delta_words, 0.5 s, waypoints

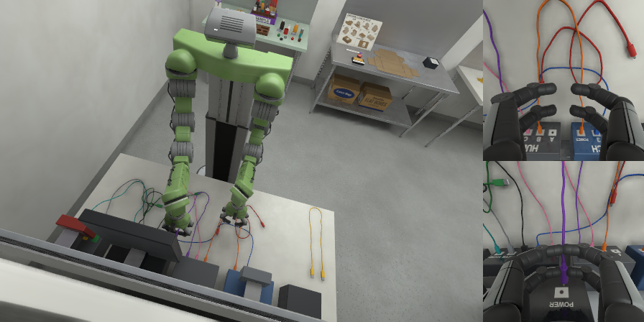R -133 947 299, -3 100 -8, 97 1 -23, 0, tips 18 -6 131, 18 5 131, -18 11 129, -18 -10 129. L 101 1019 375, -2 99 -11, 97 0 -23, 19, tips 19 17 131, 18 -17 130, -18 -18 130, -18 17 131. Base. Camera 1124, 11 81 58, 99 -14 0

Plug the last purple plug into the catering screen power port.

R left 5 down 7 near 16 tipaway 1 tipright 1t501523479i500466465m500468473r500531473 L left 1 tipaway 0 close 1t500500500i500500500m500500500r500500500 B500500500
